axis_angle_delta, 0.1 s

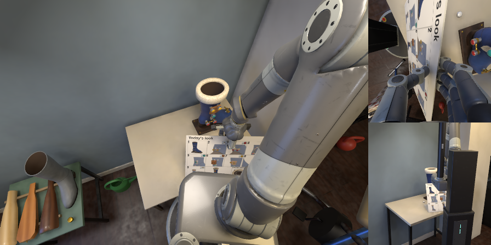R 378 -23 250, 0 0 -100, 100 8 0, 0, tips 0 -12 175, 30 11 178, 0 10 179, -30 10 178. Base. Head 5 59. Camera 8 162 1005, 51 5 -86, 9 -100 0

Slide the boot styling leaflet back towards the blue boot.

position: 1.3 2.0 0.1; rotation: 0.00 0.00 1.00 7.5; thumb: 0.0 1.0 -0.4; index: 0.0 -0.8 -0.4; middle: 0.0 -1.1 -0.4; ring: 0.0 -0.6 -0.3
base: 0.0 0.0 0.0
